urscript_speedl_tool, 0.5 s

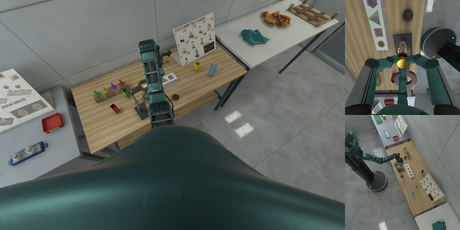R -97 589 538, 0 100 0, -2 0 -100, 23, tips 0 -19 152, 17 10 152, -17 10 152. Base. Camera 882, 0 90 43, 100 0 0

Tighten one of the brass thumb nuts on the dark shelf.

speedl(in_tool([-0.001, 0.000, 0.000, -0.01, 0.01, 1.73]), a=5)
rq_move(242)
set_thumb([0.000, 0.003, -0.002])
set_index([-0.004, -0.002, -0.002])
set_middle([0.003, -0.002, -0.001])
set_base([0.000, 0.000, 0.000])
